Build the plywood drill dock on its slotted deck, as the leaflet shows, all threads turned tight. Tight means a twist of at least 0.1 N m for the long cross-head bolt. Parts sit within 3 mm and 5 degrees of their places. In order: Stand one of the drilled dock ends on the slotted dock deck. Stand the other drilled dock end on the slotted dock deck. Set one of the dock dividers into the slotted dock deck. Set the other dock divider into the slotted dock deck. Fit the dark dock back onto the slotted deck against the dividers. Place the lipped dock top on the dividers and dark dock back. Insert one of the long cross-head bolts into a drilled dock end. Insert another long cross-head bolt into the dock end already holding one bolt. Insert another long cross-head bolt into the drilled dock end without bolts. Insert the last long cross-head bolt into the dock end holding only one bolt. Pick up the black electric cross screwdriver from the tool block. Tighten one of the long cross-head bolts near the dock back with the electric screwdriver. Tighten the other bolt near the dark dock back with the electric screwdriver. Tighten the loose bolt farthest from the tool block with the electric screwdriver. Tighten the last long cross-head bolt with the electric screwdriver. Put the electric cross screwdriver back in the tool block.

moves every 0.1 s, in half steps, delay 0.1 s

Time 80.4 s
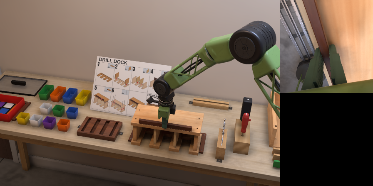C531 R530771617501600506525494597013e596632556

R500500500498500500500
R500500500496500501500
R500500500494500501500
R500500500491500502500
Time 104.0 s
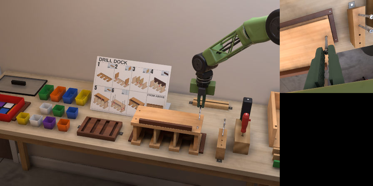C531 R572757631500600500597500475009e624620562

R500560500
R500546500
R500532500
R500518498
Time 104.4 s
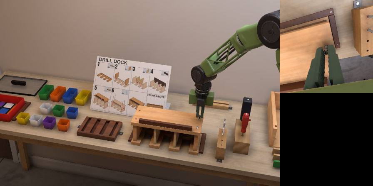C531 R572769631500600500597500475009e621624567

R500510500
R498506500
hold
hold
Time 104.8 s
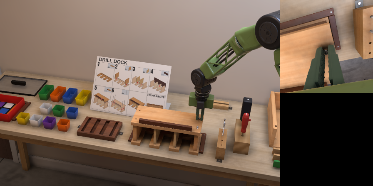C531 R572771631500600500597500475009e620625567

R500500500
hold
hold
hold
R500500500500500500514
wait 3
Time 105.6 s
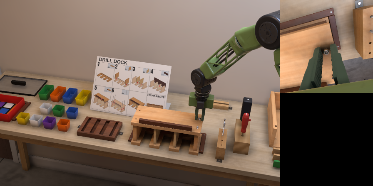C531 R572771631500600500597500475023e620625567

R498498500
R498490500
R500474500
R507452497
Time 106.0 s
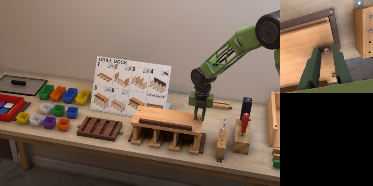C531 R572770631500600500597500475023e621624567

R520442494
R540444486
R562456478
R582470470
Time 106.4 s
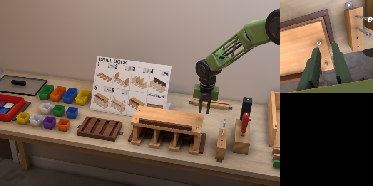C531 R578758629500600500597500475023e627618561

R588484467
R580490469
R564492476
R542496484
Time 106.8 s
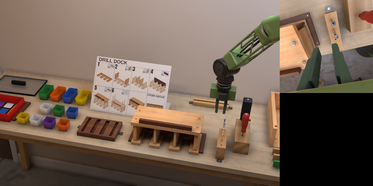C531 R597754622500600500597500475023e640609553

R524498493
R509500498
R502500498
hold
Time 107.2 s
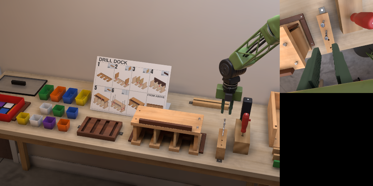C531 R600754621500600500597500475023e642608552

hold
R500508500
R500520500
R500538502
R500554500
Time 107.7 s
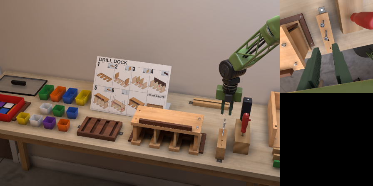C531 R600756621500600500597500475023e641608553

R500560500
R500556500
R500542500
R500526500
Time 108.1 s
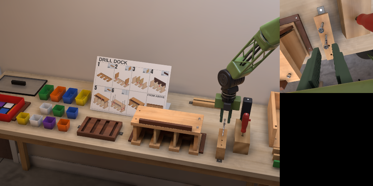C531 R600768621500600500597500475023e637613560

R500512500
hold
hold
R500498498502500500476
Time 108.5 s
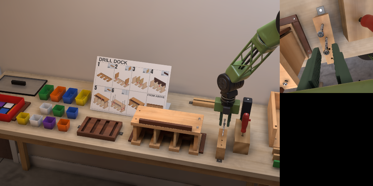C531 R600771621500600500597500475023e636615562

hold
R500500500
hold
hold
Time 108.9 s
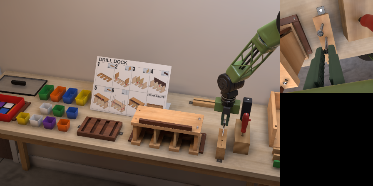C531 R600771621500600501597500475010e636615562

hold
hold
hold
R500492500
R500478500
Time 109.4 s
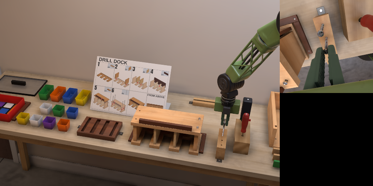C531 R600771621500600501597500475009e636615562

R500456500
R500436500
R498414500
R492400500
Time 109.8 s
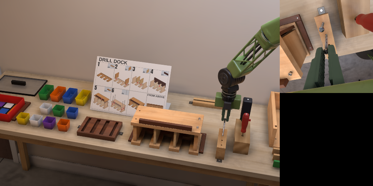C531 R600763621500600501597500475009e639611557

R475402503
R456414505
R431434508
R412454511
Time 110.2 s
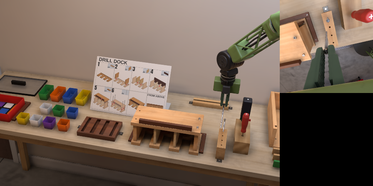C531 R593740622500600501597500475009e642605546

R397474514
R393488513
R391494512
R391494512
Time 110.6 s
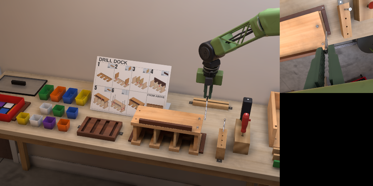C531 R571735624501600500597500475009e630610548

R393492513
R393492513
R393492513
R391494512
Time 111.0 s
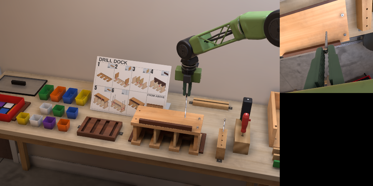C531 R548733627500600500597500475009e616618552

R391494514
R391492512
R393492513
R393494513
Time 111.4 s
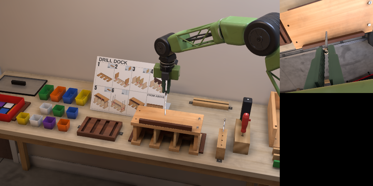C531 R528732629500600500597500475009e605626555

R395494513
R402494511
R421498508
R441508508
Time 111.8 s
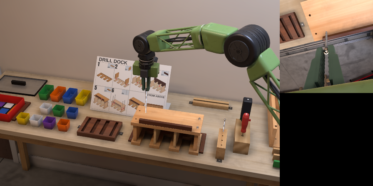C531 R503730632500600500597500475009e588641560

R466524505
R483540503
R494536501
R498528500
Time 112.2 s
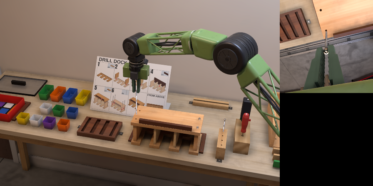C531 R496736633500600500597500475009e584646562

R500514498
hold
R502500500
hold
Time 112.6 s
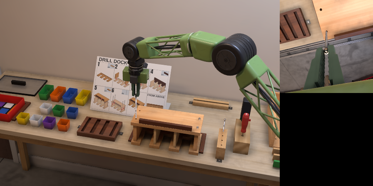C531 R496738633500600501597500475009e583647562

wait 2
R500502500
R500504500
R500508500
R500510498
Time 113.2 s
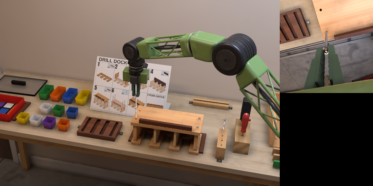C531 R496739633500600500597500475009e583647562

R500512500
R500510500
R500510500
R500510500
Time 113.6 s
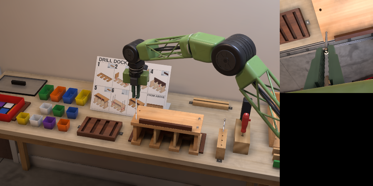C531 R496741633500600500597500475009e583647562

R500512500
R502512500
R502508500
hold
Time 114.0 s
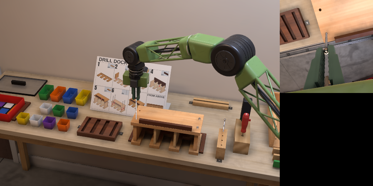C531 R497744633500600500597500475009e583648563

hold
hold
R498508500
R498518500
R500536500
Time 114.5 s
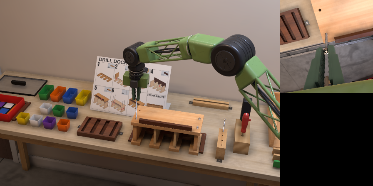C531 R496745633500600500597500475009e582649563

R500550500
R500566500
R500574500
R500572500
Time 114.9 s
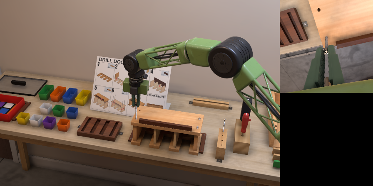C531 R496757633500600500597500475009e580653565

R500562500
R500546500
R500532500
R500520500
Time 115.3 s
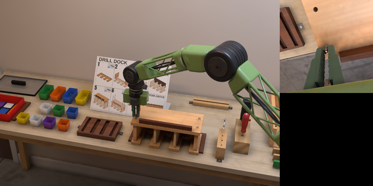C531 R496769633500600500597500475009e577657567

R500512500
hold
hold
R500500500
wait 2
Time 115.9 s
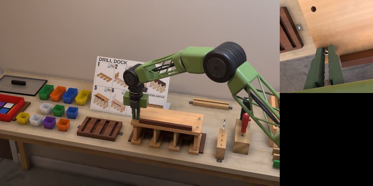C531 R496771633500600500597500475009e577657567

hold
R500500500500500500514
hold
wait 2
R500498502
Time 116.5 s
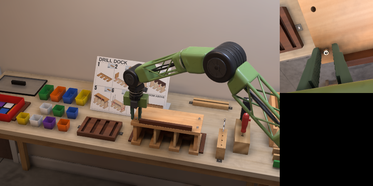C531 R497771633500600500597500475023e577657567

R500488502
R502472500
R510450500
R525440499
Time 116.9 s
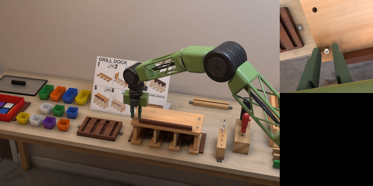C531 R497768633500600500597500475023e578656567

R547448497
R572464498
R597480497
R609492498
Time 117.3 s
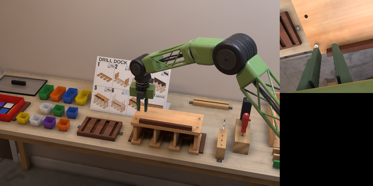C531 R506758632500600501597500475023e586646564

R613494497
R613496497
R613496495498500500500
R613496497
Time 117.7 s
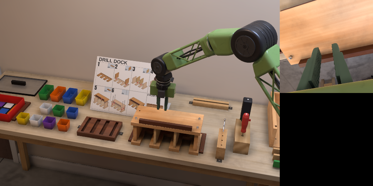C531 R533756632500600501597501475023e605630562

R613496497
R613496497
R613496497
R613496497
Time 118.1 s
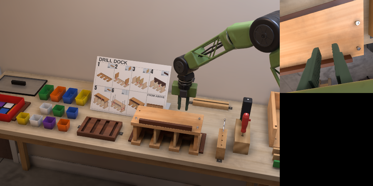C531 R555755631499600500597501475023e616623561

R613496495
R613496497
R613496499
R605496497
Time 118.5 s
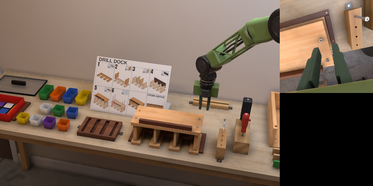C531 R579755630499600500597501475023e630616559

R593496496
R572498496
R547498497
R527500499
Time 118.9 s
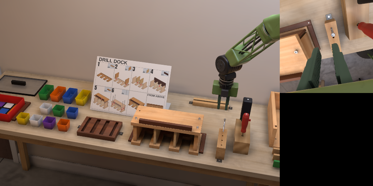C531 R599754630499600500597501475023e641611557

hold
R502500500
hold
hold
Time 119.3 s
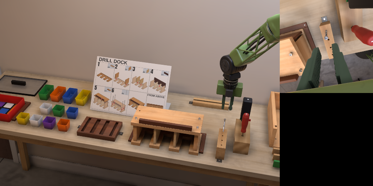C531 R603754630500600500597500475023e643610557

R500508502
R500520502
R500540500
R500554500
R500560502
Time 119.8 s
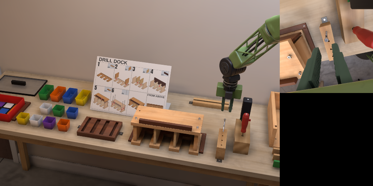C531 R603758630500600500597500475023e641612560

R500556500
R500542498
R500526500
R500512500
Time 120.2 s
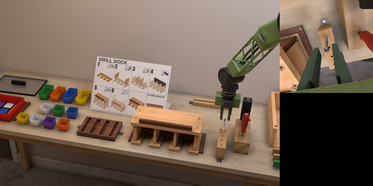C531 R602770630500600500597500475023e638617567

hold
hold
R500498500500500500476
R500500500
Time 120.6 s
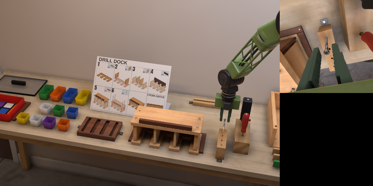C531 R602771630500600500597500475023e637618567

hold
hold
hold
hold
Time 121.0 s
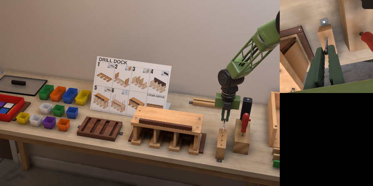C531 R602771630500600500597500475009e637618567

hold
hold
R500490500
R500478500
R500456500
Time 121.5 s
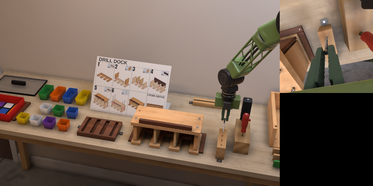C531 R602769630500600500597500475009e638616566

R500436500
R498414500
R494402501
R476404505
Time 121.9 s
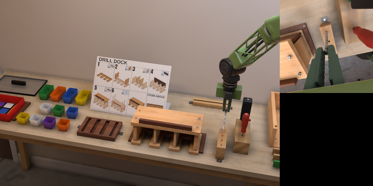C531 R602752630500600500597500475009e643610556

R457412510
R432432515
R415454517
R400476520
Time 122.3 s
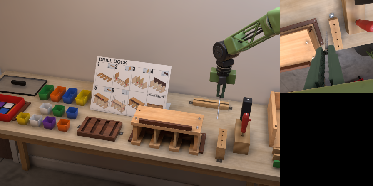C531 R589737633500600500597500475009e640608552

R396488522
R394492521
R394492521
R393492523
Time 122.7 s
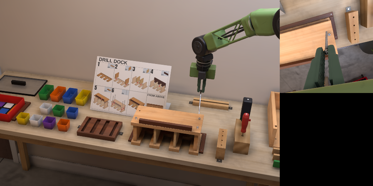C531 R569734637500600500597499475009e630613555

R394494521
R396494522
R396492522
R393492523
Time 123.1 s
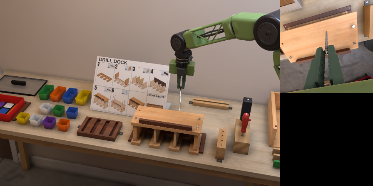C531 R543732642500600499597499475009e613625562

R394494521
R396494522
R396494522
R398494522
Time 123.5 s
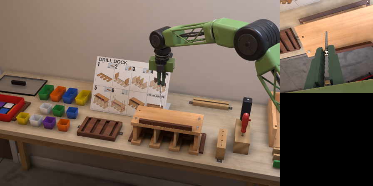C531 R520731646500600499597500475009e599638567

R404494519
R423498517
R442506513
R466524507
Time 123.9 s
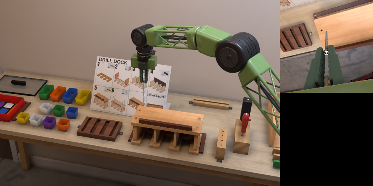C531 R503730650500600500597500475009e587652572

R483540503
R496538501
R500528500
R500514500
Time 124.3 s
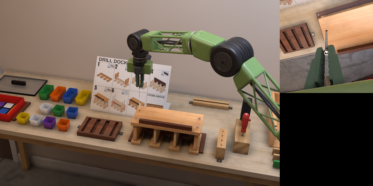C531 R501738650500600500597500475009e585655573

hold
hold
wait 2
R500504500
R500506500
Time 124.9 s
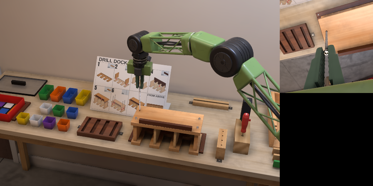C531 R501738650500600500597500475009e584655573

R500510500
R500510498
R500510500
R500510500
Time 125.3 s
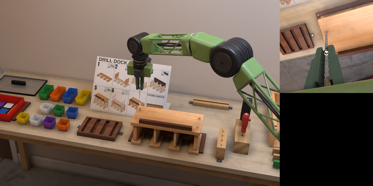C531 R501741650500600500597500475009e584655573

R500512500
R500512500
R500510500
R500510500
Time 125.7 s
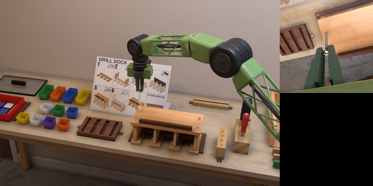C531 R501743650500600500597500475009e584656574

hold
R500502500
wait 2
R500508500
R500518500
